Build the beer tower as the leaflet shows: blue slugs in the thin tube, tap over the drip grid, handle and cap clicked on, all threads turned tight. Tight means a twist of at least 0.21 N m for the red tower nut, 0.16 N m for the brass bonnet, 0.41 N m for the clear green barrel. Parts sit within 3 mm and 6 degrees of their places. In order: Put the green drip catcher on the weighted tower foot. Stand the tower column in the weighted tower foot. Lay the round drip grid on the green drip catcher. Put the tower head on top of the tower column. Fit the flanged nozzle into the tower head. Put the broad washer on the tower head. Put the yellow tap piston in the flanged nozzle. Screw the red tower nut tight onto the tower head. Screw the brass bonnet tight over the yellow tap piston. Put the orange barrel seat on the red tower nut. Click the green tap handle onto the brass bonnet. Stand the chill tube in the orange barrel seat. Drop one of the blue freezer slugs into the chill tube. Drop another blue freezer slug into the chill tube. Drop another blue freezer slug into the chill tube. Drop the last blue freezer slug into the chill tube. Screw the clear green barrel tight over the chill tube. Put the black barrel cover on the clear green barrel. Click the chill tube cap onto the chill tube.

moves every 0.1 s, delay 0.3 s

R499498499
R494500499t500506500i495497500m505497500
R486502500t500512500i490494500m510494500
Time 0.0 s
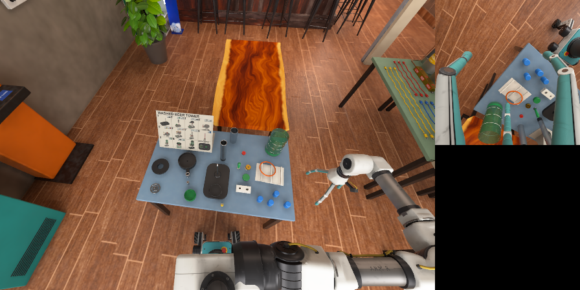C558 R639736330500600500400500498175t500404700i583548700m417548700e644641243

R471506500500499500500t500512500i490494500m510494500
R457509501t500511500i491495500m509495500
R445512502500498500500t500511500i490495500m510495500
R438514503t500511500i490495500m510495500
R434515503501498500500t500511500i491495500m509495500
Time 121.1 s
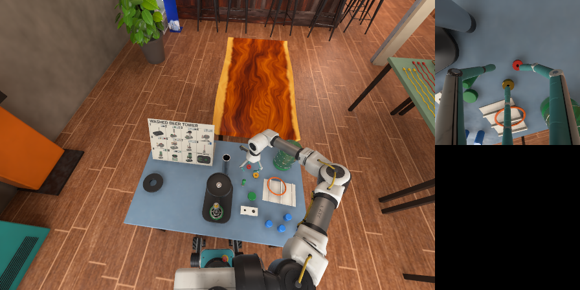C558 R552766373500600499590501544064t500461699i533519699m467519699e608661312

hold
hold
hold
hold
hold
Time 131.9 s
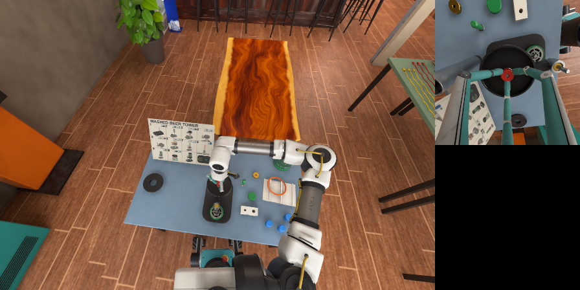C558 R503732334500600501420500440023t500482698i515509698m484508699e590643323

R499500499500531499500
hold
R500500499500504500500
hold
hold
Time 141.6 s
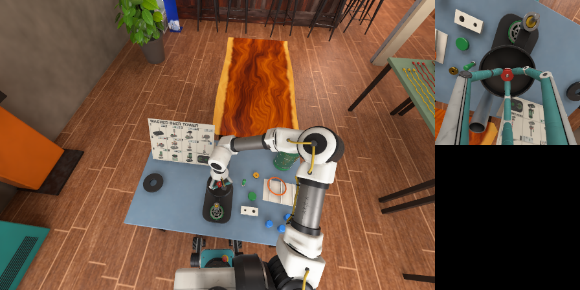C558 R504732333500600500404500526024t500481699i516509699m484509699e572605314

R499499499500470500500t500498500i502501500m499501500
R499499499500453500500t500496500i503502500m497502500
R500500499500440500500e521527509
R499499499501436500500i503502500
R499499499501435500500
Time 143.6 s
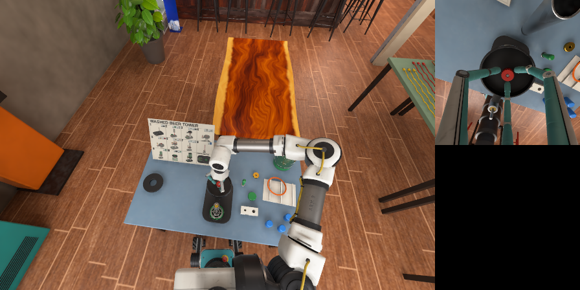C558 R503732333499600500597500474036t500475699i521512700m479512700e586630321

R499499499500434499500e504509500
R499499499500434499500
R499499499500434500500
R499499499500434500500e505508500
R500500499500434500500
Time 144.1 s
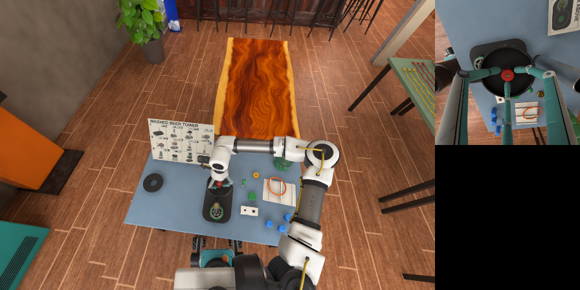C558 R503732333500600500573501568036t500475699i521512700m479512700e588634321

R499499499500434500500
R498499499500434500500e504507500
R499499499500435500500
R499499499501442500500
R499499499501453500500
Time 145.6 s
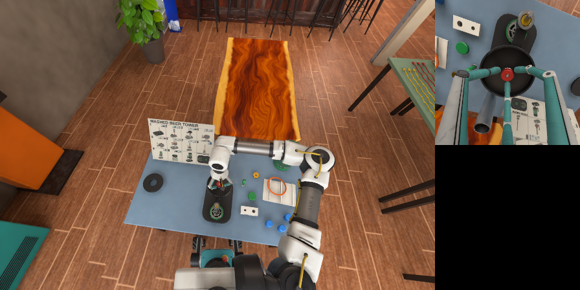C558 R503732333500600500406500534036t500475699i521512700m479512700e590646323

R499501499500525500500t500505500i495497500m504497500
R499500500500545500500t500503499i496498499m504498499
R499499499500560500500t500511496i487493495m513492495
R499499499500566500500t500518494i478489491m521487491e501498499
R499499499500567500500t500514495i482491493m516489493
R499499499500568500500t500513496
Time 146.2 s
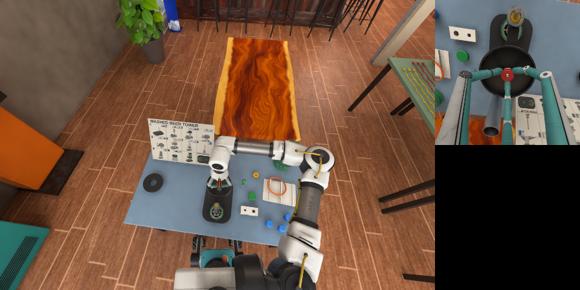C558 R503732333500600500413500550027t500480700i517509700m483510700e590646323

R499499499500568500500e503495498
R499499499500568500500
R499499499500567500500t500514496i482491493m517489494
R499499499500567500500t500516495i479489492m519487492
R499499499500567500500t500513496i483491494m516489494e501496499
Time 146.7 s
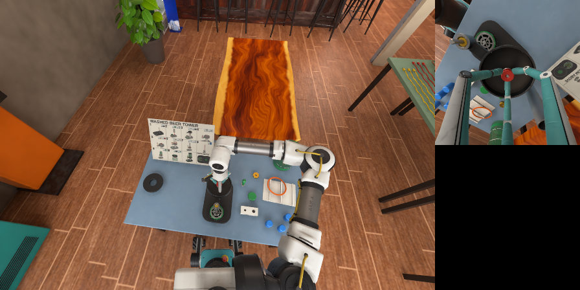C558 R503733333500600499505501600024t500482699i516509699m484510699e590645323

R499499499500568499500t500514496i482490493m517488493
R499498499500568499500
R499498499500568500500t500515495i480490492m518488493e500495499
R499499499500567500500t500513496i483491494m515489494
R499499499500567500500t500514496i482491493m517488493
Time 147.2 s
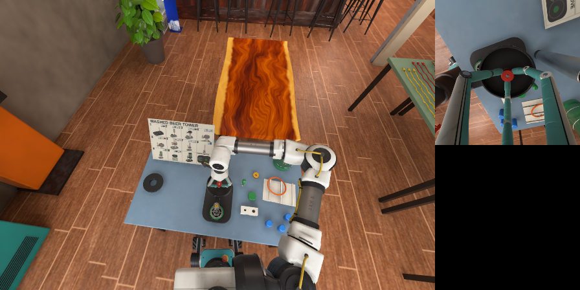C558 R503733334500600500588501547024t500482699i516509699m484510699e590643323

R499498499500567500500t500513496i483491493m515489494e499495499
R499498499500567500500
R499498499500568500500
R499499499500568500500e498493499
R499498499500568500500
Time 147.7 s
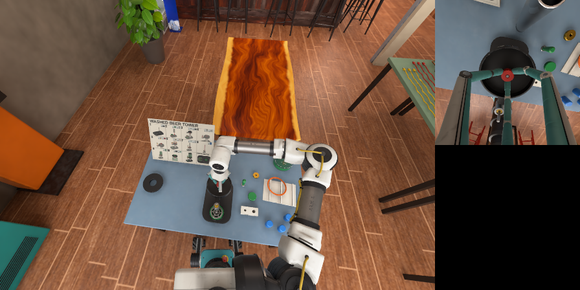C558 R503732333500600500586500449024t500482699i516509699m484510699e589640322

R498498499500567500500
R498498499500567500500
R498498499500567500500e498492499
R498498499500568500500i481490493m517488493
R498498499500568500500t500516495i479489492m519487492
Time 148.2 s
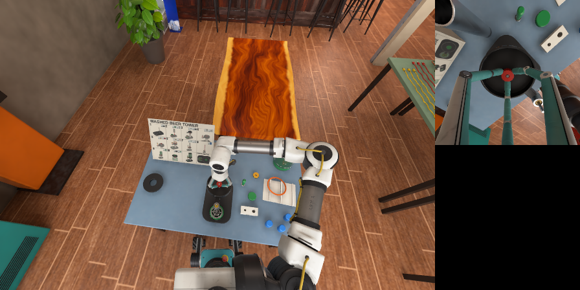C558 R503733334500600500500500400024t500482699i516509699m484509699e589638322

R499498499500568500500t500518494i476488490m521485491
R499498499500564500500t500519494i475488490m522485490e498492498
R499498499500549500500
R498498499500533500500t500515495i479489492m519487492
R498498499500521500500t500512496i483491494m515489494
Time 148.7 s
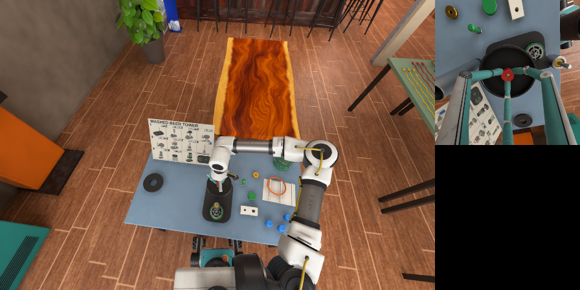C558 R503733334500600500414500449024t500482699i516509699m484509699e587635322

R499498499500516500500t500515496i481490493m518488493
R499498499500515500500t500517494i478489491m520487491e498492498
R497498498499514500500t500513496i483492494m515489494e492473495
R496499495499513500500e470440488
R498498498500514500500i484491494e458423480
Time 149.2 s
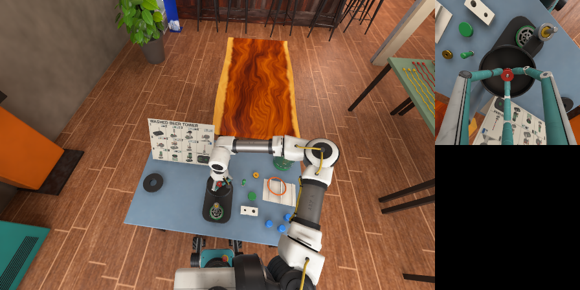C558 R503733333500600500400500498024t500481699i516509699m484509699e586632322

R500498500501515500500t500516495i484490493m520491492e460433479
R500498501501511500500t500518494i484488493m525490491
R500498501500506500500t500519494i482487492m525489490
Ri480487492
Rt500520493i479487490
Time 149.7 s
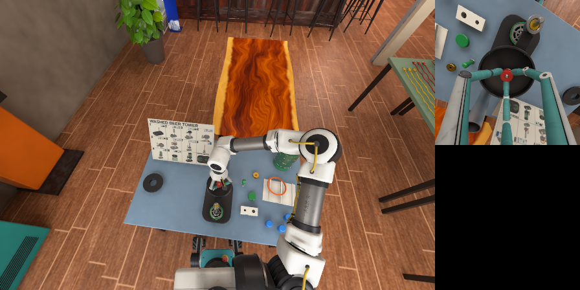C558 R503733333501600500402501521024t500481699i514509699m482507699e573609316

Rt500514496i485491494m516491494
hold
Rt500513496
R499498499500499500500t500507498i492495497m508495497
R499498499500498500500t500501500i499500500m501500500
R499498499500494500500t500499500i501500500m499501500
R499498499500489500500t500499500i501500500m499501500
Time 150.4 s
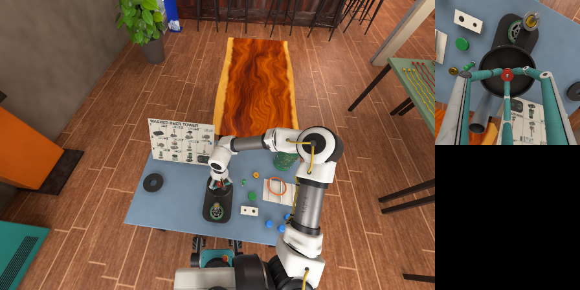C558 R504733334500600500404500527024t500481699i515509699m483508699e571606315

R499499499500475500500t500498500i502500500m499501500
R499499499500457500500t500498500i502501500m498501500
R499500499500442500500t500497500i503501500m498501500e520526509
R499499499501435500500i502501500m498501500e522530509
R500499499501433500500t500499500i502502500m499501500
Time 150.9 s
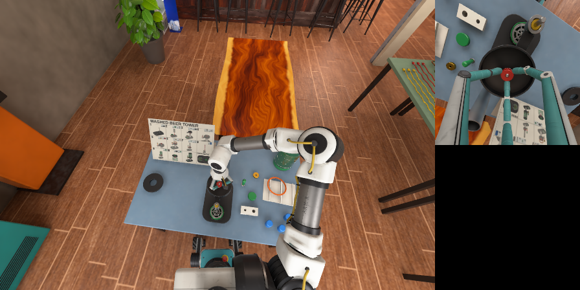C558 R504732334500600500401500513028t500479699i517510700m482509699e573607315

R500499499501433500500m499502500
R499499499500433499500t500499500i501501500
R499499499500433499500e509516504
R499499499500432500500
R499499499500432500500
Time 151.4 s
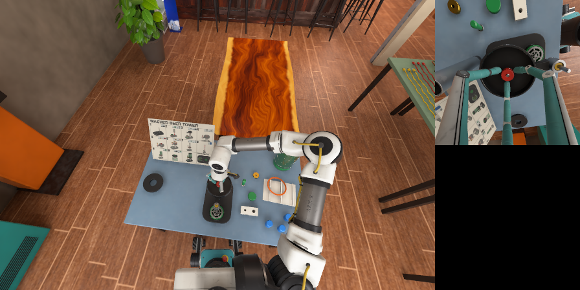C558 R504732334500600500432500427035t500476699i521512700m479511699e581617318

R499499499500432500500e509513502
R499499499501433500500
R499499499501433500500
R499499498500433500500
R499499499500432500500e505514502
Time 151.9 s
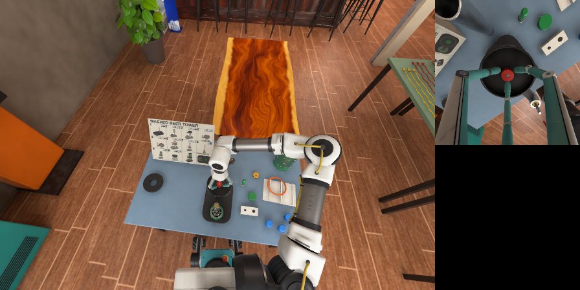C558 R503732334500600500528500404036t500475699i521512700m479512699e584625320

R499500499500432500500
R499499499501432500500
R499499499500433500500e506511501
R499499500500433500500
R499499499500433500500e504508500
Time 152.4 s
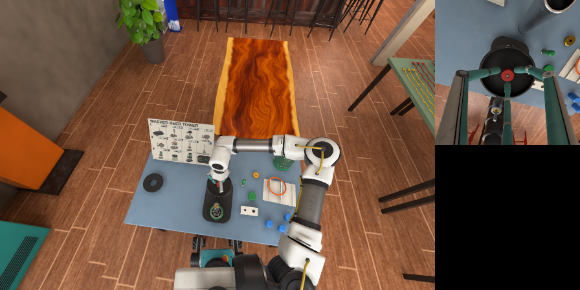C558 R503733334500600500597500475036t500475699i521512700m479512699e586630321

R499499499500432500500
R499499499501432500500
R499499499500432500500e503510501
R499499499500432500500
R499499499500445500500
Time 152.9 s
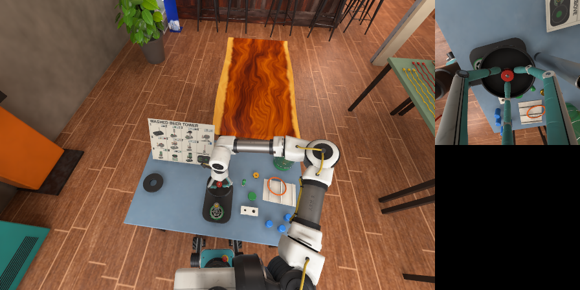C558 R503732333500600500578501562036t500475699i521512700m479512699e588634321

R499499499500467500500
hold
hold
hold
hold
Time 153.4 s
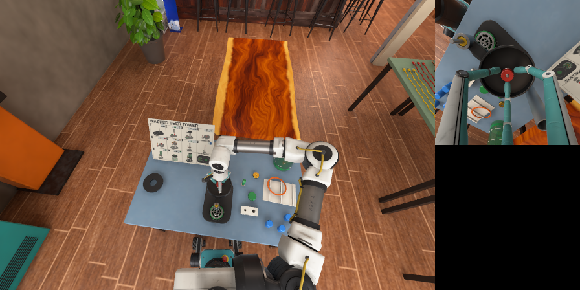C558 R503732333500600499494501600036t500475699i521512700m479512699e589637322

R499500499500501500500t500505500i495497500m505497500
R500500499500505500500t500510500m508495500
R500500499500522500500t500505500i495497500m504498500e500497499
R499500499500540500500t500501500i499499500
R499500499500553500500t500506497i488495496m508494496
R499499499500558500500t500513496i481491493m516490494e499494499
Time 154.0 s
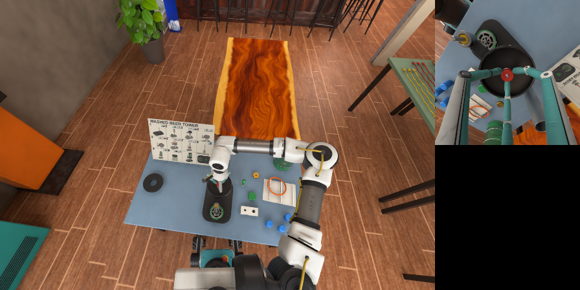C558 R503732333500600499492501600027t500480700i518510700m483510700e589638322

R499499499500559500500t500514495i480491492m518488493
R499498499500559499500t500512496i482492493m515489494
R499498499500559500500e500493498
R499498499500558500500
R499498499501553500500i483492494
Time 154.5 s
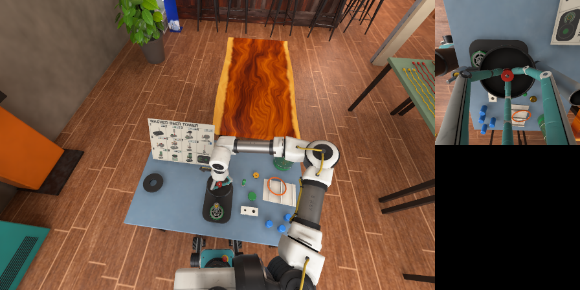C558 R503733333499600499559501580024t500482699i516508699m485510699e588635322

R499498499500548500500e499492498
R499498499500544500500
R499498499500543500500
R499498499500542500500i482493494m514488494
R499498499500542500500t500513496i481493493m515486493
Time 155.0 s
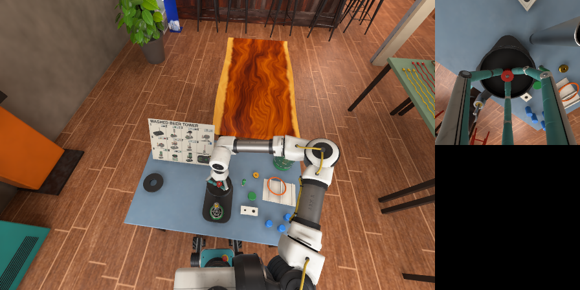C558 R503733334499600500600501509024t500482698i516508699m484510699e587632322

R499498499500542500500t500515495i478492492m517484492
R499498499500541499500t500517495i475491491m520483491e497493499
R499498499500533499500t500517494i474491490m520482490
R499499499500493500500i473492490m519481490
Rm518480490
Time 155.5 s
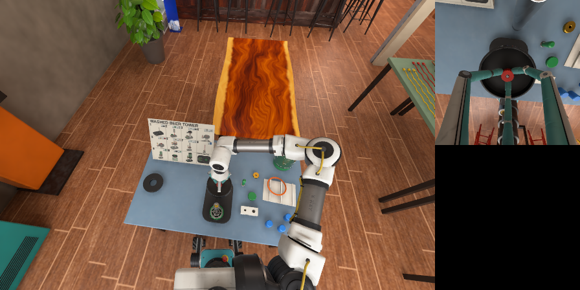C558 R503733333499600500582501442024t500482698i517507699m485511699e586629321

hold
hold
hold
R499499498500516500500
R499499499500531500500
